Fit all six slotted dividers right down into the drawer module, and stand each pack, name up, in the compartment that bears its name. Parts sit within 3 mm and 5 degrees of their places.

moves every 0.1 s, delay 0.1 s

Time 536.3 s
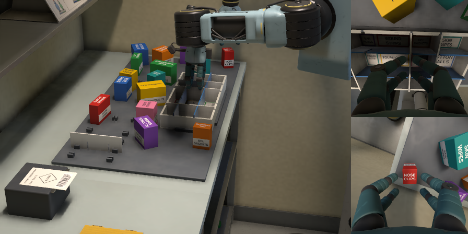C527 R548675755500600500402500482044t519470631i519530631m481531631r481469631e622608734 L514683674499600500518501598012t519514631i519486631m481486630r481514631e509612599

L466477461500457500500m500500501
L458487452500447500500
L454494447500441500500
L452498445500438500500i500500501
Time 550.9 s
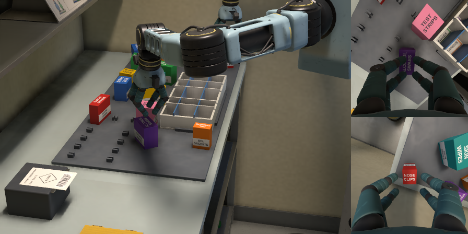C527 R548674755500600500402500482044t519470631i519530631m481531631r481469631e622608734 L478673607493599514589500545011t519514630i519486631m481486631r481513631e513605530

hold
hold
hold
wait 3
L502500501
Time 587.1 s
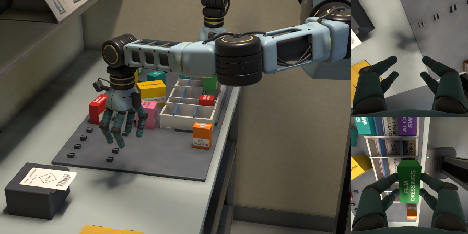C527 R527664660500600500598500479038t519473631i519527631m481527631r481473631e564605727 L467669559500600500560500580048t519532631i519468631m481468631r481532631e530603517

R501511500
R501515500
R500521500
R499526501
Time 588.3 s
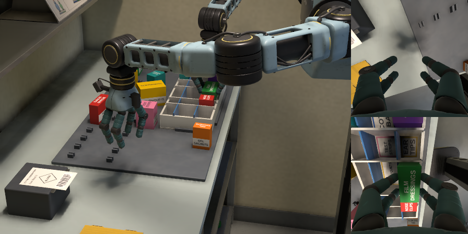C527 R526681660501600500598499479038t519473631i519527631m481527631r481473631e563611725 L467669559500600500560500580048t519532631i519468631m481468631r481532631e530603517

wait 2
Rt500502500i500497500m500497500r500503500
R501498500t500499500i500499500m500499500r500499500
R501492500t500498500i500502500m500502500r500498500
R501485501500501500500t500496500i500504500m500504500r500496500
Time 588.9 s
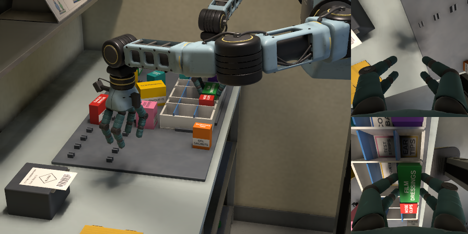C527 R526682660501600500598499479039t519472631i519528631m481528631r481472631e563611725 L467669559500600500560500580048t519532631i519468631m481468631r481532631e530603517

R500478505500505500500i500504500
R499476512500511500500m500503500r500497500
R496481528500523500500t500498500
R493488545500536500500
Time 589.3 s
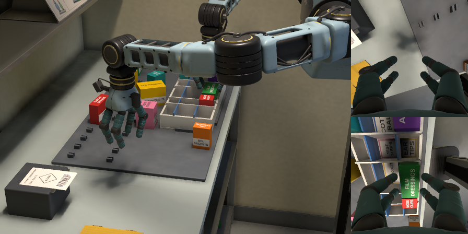C527 R526677662501600500597499476046t519469631i519532631m481531631r481469631e564609726 L467669559500600500560500580048t519532631i519468631m481468631r481532631e530603517

R491494563500550500500
R489498574500560500500
R488499581501566500500
R488499584501568500500
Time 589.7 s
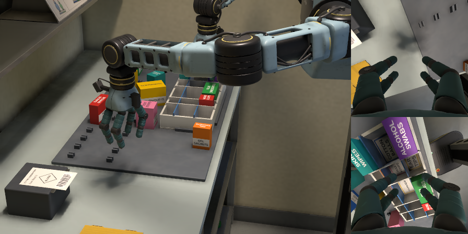C527 R523674677501600499577499437048t519467631i519532631m481532631r481468631e575607732 L467669559500600500560500580048t519532631i519468631m481468631r481532631e530603517

R487499585501569500500
R487499585501569500500
R487499585501569500500
R488499585501569500500
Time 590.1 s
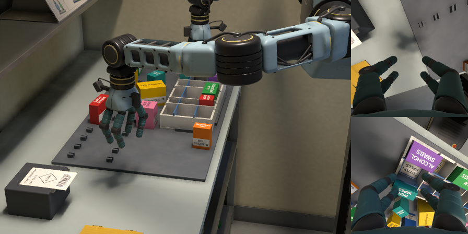C527 R518674706501600499507499400048t519467631i519532631m481532631r481468631e587605736 L467669559500600500560500580048t519532631i519468631m481468631r481532631e530603517

R488499585501569501500
R488500585502569500500e496497500
R487500585502569500500
R486499584502568500500
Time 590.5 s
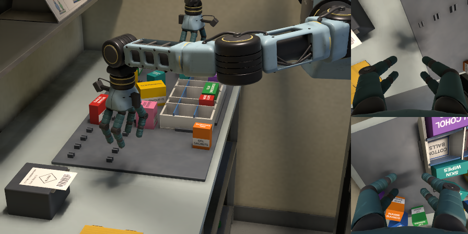C527 R513674731501600499439499420048t519467631i519532631m481532631r481468631e588605736 L467669559500600500560500580048t519532631i519468631m481468631r481532631e530603517

R487499581502566500500
R488498574502561501500
R491499559501549501500
R494499542501536501500
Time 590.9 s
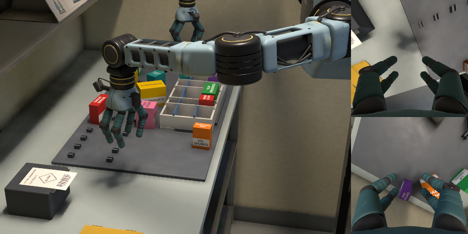C527 R509674753501600499405500469048t519467631i519532631m481532631r481468631e582605735 L467669559500600500560500580048t519532631i519468631m481468631r481532631e530603517

R496499524501521500500
R498499511
hold
hold
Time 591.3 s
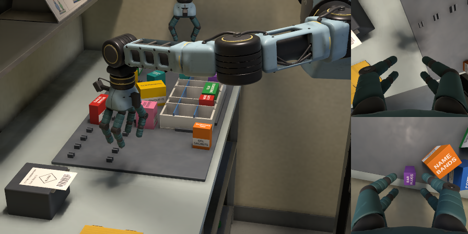C527 R508674764500600499400500500048t519467631i519532631m481532631r481468631e576606733 L467669559500600500560500580048t519532631i519468631m481468631r481532631e530603516

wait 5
R500499498
hold
hold
hold
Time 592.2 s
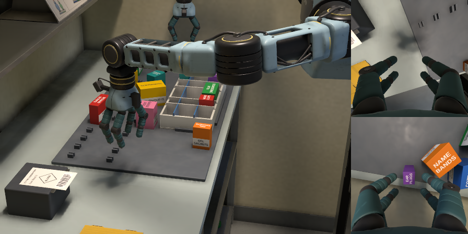C527 R507674764500600500400500501048t519467631i519532631m481532631r481468631e576607732 L467669559500600500560500580048t519532631i519468631m481468631r481532631e530603517

R502507499501501501500t500505500i500496500m500496500r500505500
R503516499t500503500i500495499m500495499r500505499
R503522499t500504500i500496500m500496500r500504500
R503523499t500503499i500495499m500495499r500505499
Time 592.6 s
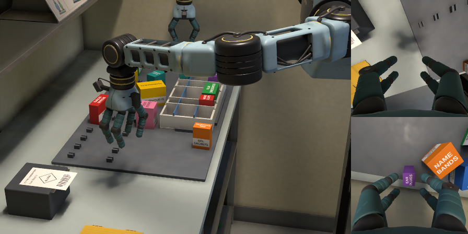C527 R507677764500600500400500502042t519471631i519529631m481529631r481471631e576607733 L467669559500600500560500580048t519532631i519468631m481468631r481532631e530603517

R502518499t500501500i500500501m500499500r500500501
R501514499
Ri500501500r500499500
R501504499m500501500
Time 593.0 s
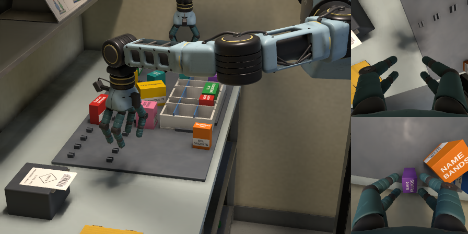C527 R508683764500600500400500502040t519472631i519528631m481527631r481472631e576609732 L467669559500600500560500580048t519532631i519468631m481468631r481532631e530603517

hold
hold
hold
Rt500505500i500496500m500495500r500504500
hold
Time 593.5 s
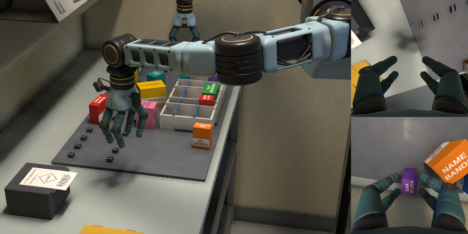C527 R508684764500600500400500502039t519472631i519527631m481527631r481473631e575610732 L467669559500600500560500580048t519532631i519468631m481468631r481532631e530603517

R501500498t500505500i500496500r500504500
Rt500505500i500496500m500495500r500504500
R501499499t500505500i500496500r500504500
R501497499t500499500i500496500m500499500r500504500
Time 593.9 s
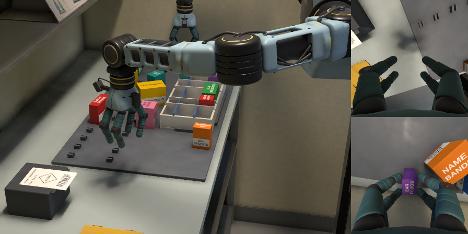C527 R508684764500600500400500502028t519478631i519523631m481522631r481477631e575610732 L467669559500600500560500580048t519532631i519468631m481468631r481532631e530603517

R501490499t500502499i500496499m500496499r500504499
R501480496500498500500t500504498i500494498m500493498r500506498
R500462487500491500500t500505499
R498447475500482500500
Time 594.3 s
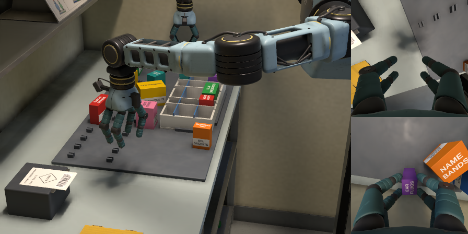C527 R508681764500600500400500501026t519479630i519522631m481521631r481478631e576609732 L467669559500600500560500580048t519532631i519468631m481468631r481532631e530603517

R496442456500468500500
R495447439500456500500
R494463425500446499500t500503499
R493478417500440499500e500493501
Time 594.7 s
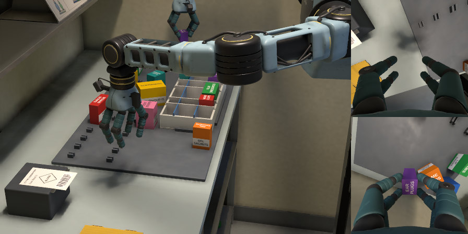C527 R506664748499600501407499462026t519479631i519522631m481521631r481478631e582604735 L467669559500600500560500580048t519532631i519468631m481468631r481532631e530603517

R492490413500437499500e492495498
R492496411499435499500
R492498411499435499500
R493499411499435499500
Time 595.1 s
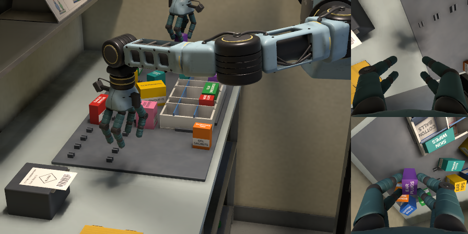C527 R504661726500600501442501418026t519479631i519522631m481521631r481478631e581602735 L467669559500600500560500580048t519532631i519468631m481468631r481532631e530603517

R492499411499435500500
R492500411499434500500
R492500411499435500500
R493500412500435500500e456499476
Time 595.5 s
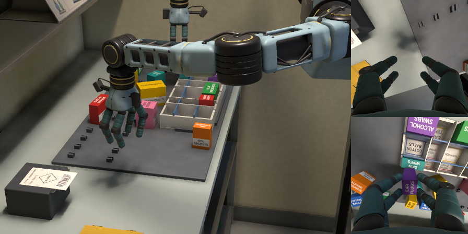C527 R501661700500600500507500400026t519479631i519522631m481521631r481478631e573603731 L467669559500600500560500580048t519532631i519468631m481468631r481532631e530603517

R493500412500436500500
R492499413500436500500
R492499415500437500500
R493500419499440500500
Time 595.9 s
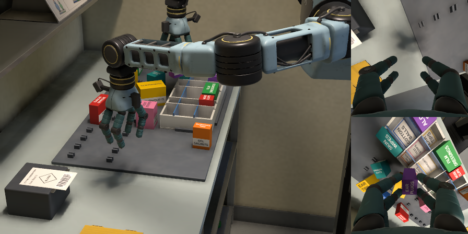C527 R499662673500600501568501426026t519479631i519522631m481521631r481478631e560603723 L467669559500600500560500580048t519532631i519468631m481468631r481532631e530603516

R494506431499449500500
R496512445499460500500
R498516465499474500500
R500517481
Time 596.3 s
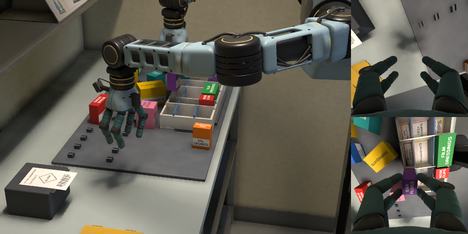C527 R497664652500600500596500471026t519479631i519522631m481521631r481478631e548604711 L467669559500600500560500580048t519532631i519468631m481468631r481532631e530603516

hold
R501507498500498501500
hold
R501501500
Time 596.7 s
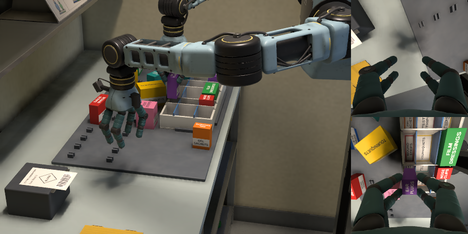C527 R497667649500600500598500479026t519479631i519522631m481521631r481478631e545606708 L467669559500600500560500580048t519532631i519468631m481468631r481532631e530603516

hold
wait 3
R501500502
hold
hold
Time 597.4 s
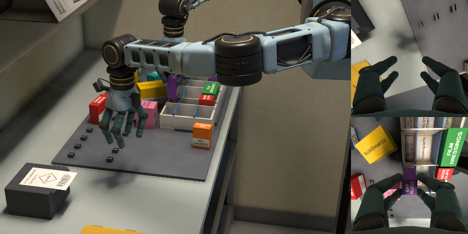C527 R497668649500600500598500479026t519479631i519522631m481521631r481478631e545606708 L467669559500600500560500580048t519532631i519468631m481468631r481532631e530603516

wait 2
R502501501500499500500
R502504501500498500500
R503512500
R504521500
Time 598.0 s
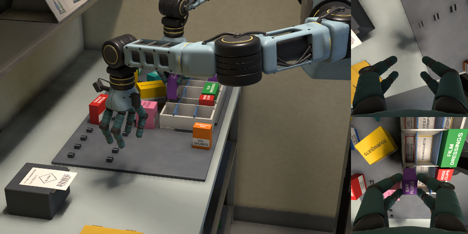C527 R497668650500600500598500480026t519479631i519522631m481521631r481478631e546606709 L467669559500600500560500580048t519532631i519468631m481468631r481532631e530603516

R503527500499500499500
R501530501498500499500
R499528501498500499500
R500524501
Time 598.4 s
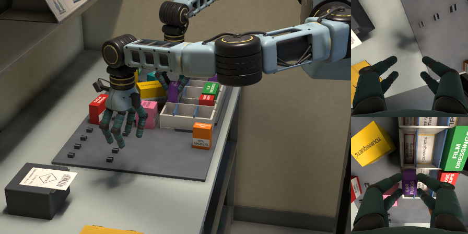C527 R497676650501600499598499480026t519479631i519522631m481521631r481478631e546610708 L467669559500600500560500580048t519532631i519468631m481468631r481532631e530603516

R501518501
R501512500499500500500
R501507500
hold
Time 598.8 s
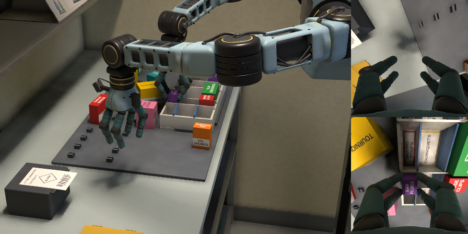C527 R497682650502600499598498481026t519479631i519522631m481521631r481478631e546612708 L467669559500600500560500580048t519532631i519468631m481468631r481532631e530603516

R501501500
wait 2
Rt500501500i500497500m500497499r500502500
R501498501t500500501i500500501m500500501r500499500
R501492501t500498500i500502500m500502500r500498500
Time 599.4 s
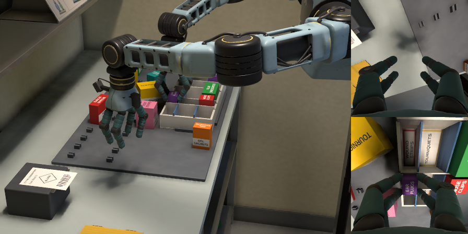C527 R497683650501600498598498481027t519479631i519522631m481521631r481478631e546613708 L467669559500600500560500580048t519532631i519468631m481468631r481532631e530603516

R501485503t500496500i500504500m500504500r500496500
R502477512500502500500t500489500i500511500m500511500r500490500
R503474524500505500500t500490500i500509500m500510500
R505478544501508500500t500493500
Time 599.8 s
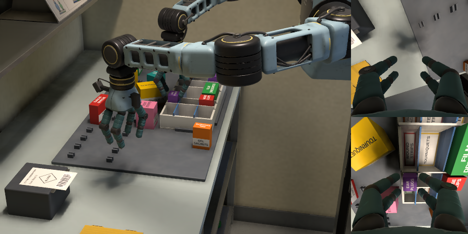C527 R497678651501600498598498480041t519471631i519529631m481528631r481472631e546611709 L467669559500600500560500580048t519532631i519468631m481468631r481532631e530603516

R507485561501511500500
R508491575501513500500e538490538
R509495582500515500500i500501500e542492537
R510497585500515500500e542492533
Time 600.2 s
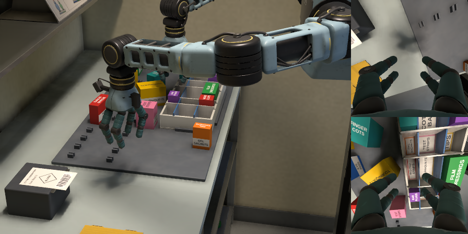C527 R499673672501600498594499467050t519467631i519533631m481533631r481467631e557608721 L467669559500600500560500580048t519532631i519468631m481468631r481532631e530603516

R510497586501516500500
R509497586501516500500r500499500
R509497586502516500500
R509497586501516500500
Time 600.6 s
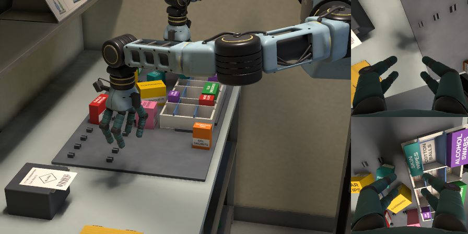C527 R501673698500600498588499452050t519467631i519533631m481533631r481467631e570606730 L467669559500600500560500580048t519532631i519468631m481468631r481532631e530603516

R510497587501516500500
R510497587501516500500
R510497586502515500500
R509497582502515500500
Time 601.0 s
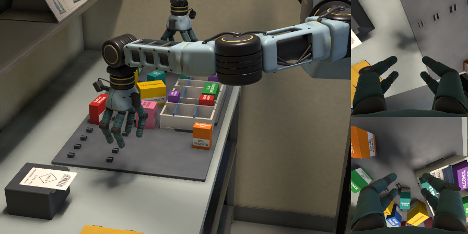C527 R503672722500600498580499440050t519467631i519533631m481533631r481467631e577605733 L467669559500600500560500580048t519532631i519468631m481468631r481532631e530603516

R508497576502514500500
R507497561502511500500
R505498544501508500500
R503498525
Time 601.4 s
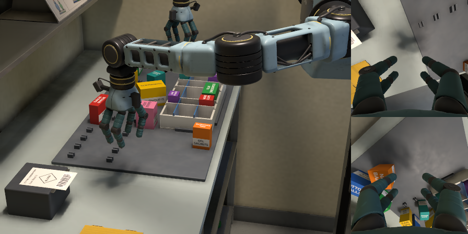C527 R504672744500600499571499429050t519467631i519533631m481533631r481467631e580605734 L467669559500600500560500580048t519532631i519468631m481468631r481532631e530603516

R502499512
hold
hold
hold
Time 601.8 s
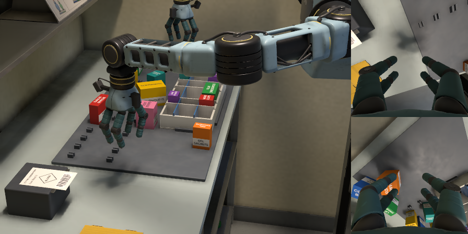C527 R505671749500600499569499427050t519467631i519533631m481533631r481467631e579605734 L467669559500600500560500580048t519532631i519468631m481468631r481532631e530603517

hold
hold
hold
R500498497
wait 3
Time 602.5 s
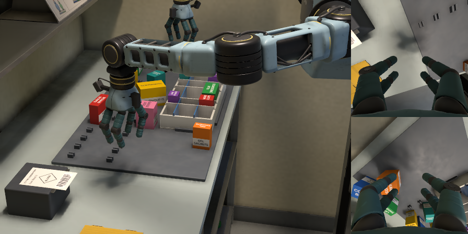C527 R505671748500600500569499427050t519467631i519533631m481533631r481467631e579605734 L467669559500600500560500580048t519532631i519468631m481468631r481532631e530603517

hold
B500500501
B499499507
B497496519
B494493534
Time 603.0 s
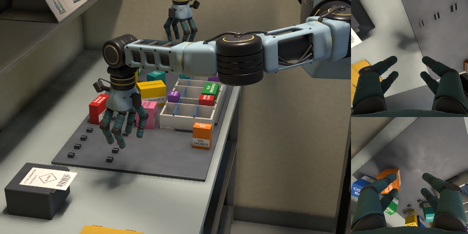C527 R503671747501600500569499428050t519467631i519533631m481533631r481467631e579605734 L467669558500600500559500581048t519532631i519468631m481468631r481532631e530603516

B492490548
B490487559
B489485568
B489484575
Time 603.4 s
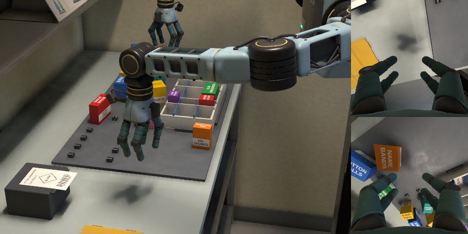C527 R488671734501600500579499439050t519467631i519533631m481533631r481467631e567605732 L480669541500600500547500588048t519532631i519468631m481468631r481532631e546603510

B489483579
B488483579
B488484577
R502499500500500501500 B489485572
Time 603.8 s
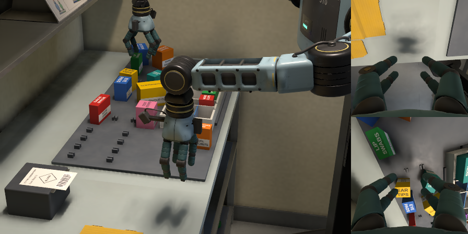C527 R469671710501600500591499458050t519467631i519533631m481533631r481467631e546605725 L503669520500600500526500596048t519532631i519468631m481468631r481532631e574603504

B490486564
B491488553
B493491540
B496495527
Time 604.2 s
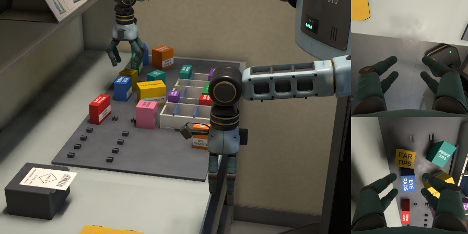C527 R458671689500600500597500474050t519467631i519533631m481533631r481467631e530605717 L524669508500600500509500600048t519532631i519468631m481468631r481532631e599603504

B499498513
hold
hold
hold
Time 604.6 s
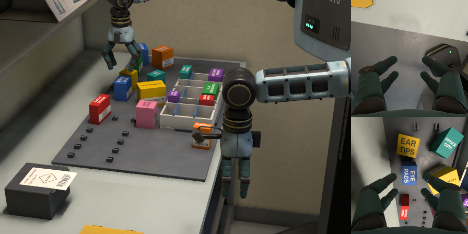C527 R456671684500600500597500477050t519467631i519533631m481533631r481467631e526605714 L529669505500600500506500600048t519532631i519468631m481468631r481532631e605603505

hold
hold
hold
hold
R501514499
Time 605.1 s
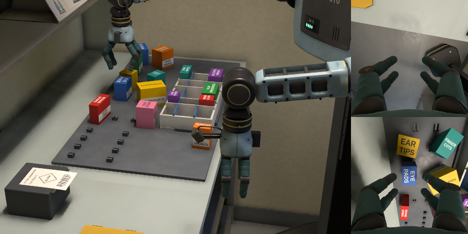C527 R456671684500600500597500477050t519467631i519533631m481533631r481467631e526605714 L529669506500600500506500600048t519532631i519468631m481468631r481532631e605603505

R500527498
R500534498500499500500
R501531498
R501522499
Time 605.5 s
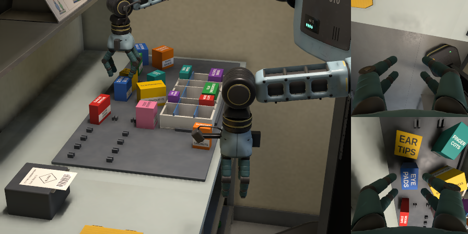C527 R455679684500600500597500478050t519467631i519533631m481533631r481467631e525607712 L529669506500600500506500600048t519532631i519468631m481468631r481532631e605603505

R502515500
hold
hold
R501501500
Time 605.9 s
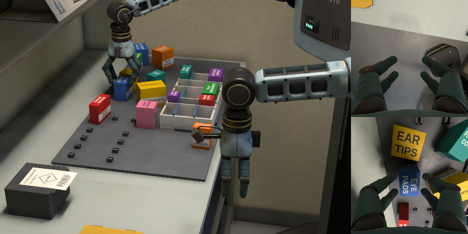C527 R456684684500600500598500478050t519467631i519533631m481533631r481467631e525609711 L529669506500600500506500600048t519532631i519468631m481468631r481532631e605603505

hold
hold
hold
Rt500505500i500495500m500495500r500505500
hold
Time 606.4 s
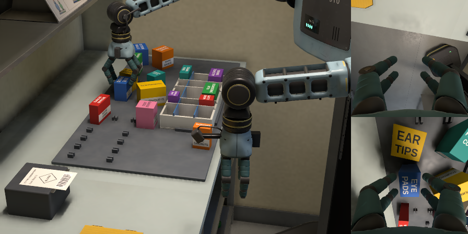C527 R455684684500600500598500478050t519467631i519533631m481533631r481467631e525609711 L529669506500600500506500600048t519532631i519468631m481468631r481532631e605603505

R501500499t500505500i500495500m500495500r500505500
Rt500505500i500495500m500495500r500505500
Rt500505500i500495500m500495500r500505500
Rt500501500i500498500m500497500r500502500
Rt500504499i500493498m500492498r500506499
